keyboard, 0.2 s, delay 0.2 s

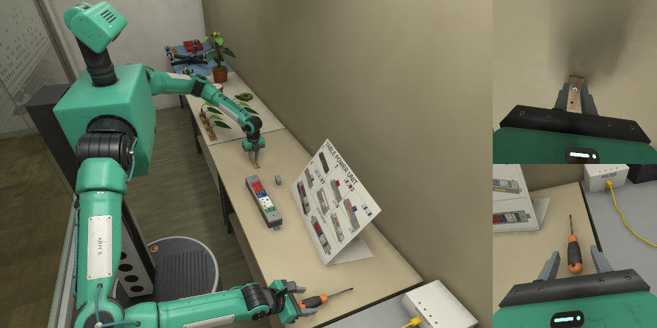R 151 883 425, 79 56 26, 32 -1 -95, 60. L 1 917 1207, -1 100 0, 94 1 33, 22. Base. Camera 942, -3 62 78, 100 4 0

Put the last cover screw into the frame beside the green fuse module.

L> x22
